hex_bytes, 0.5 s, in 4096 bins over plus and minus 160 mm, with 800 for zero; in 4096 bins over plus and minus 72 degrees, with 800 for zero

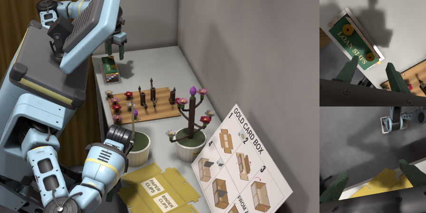R -162 1103 1043, -20 98 -1, -6 0 100, 110. L -202 1060 1826, 1 100 1, 82 0 -58, 60. Base. Camera 1183, 0 60 80, 100 0 0

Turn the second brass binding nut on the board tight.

80080080080080080000097F8DC6127F77F8801741800800800
